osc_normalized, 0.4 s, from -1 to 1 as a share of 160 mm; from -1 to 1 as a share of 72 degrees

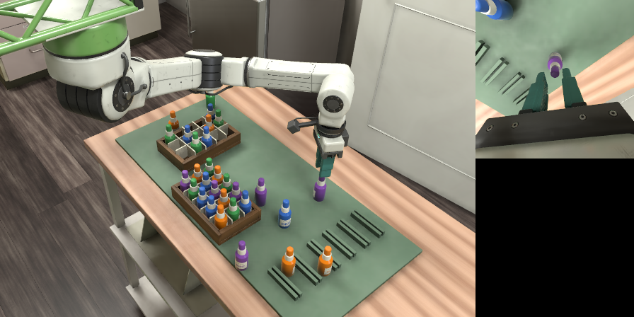R 807 -164 124, -1 0 -100, 51 86 0, 26. Base. Camera 63 -747 992, 46 58 -67, 78 -62 0

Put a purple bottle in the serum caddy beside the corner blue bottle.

[0.000, 0.008, -0.003, 0.000, 0.000, 0.000, 0.44, 0.000, 0.000, 0.000]
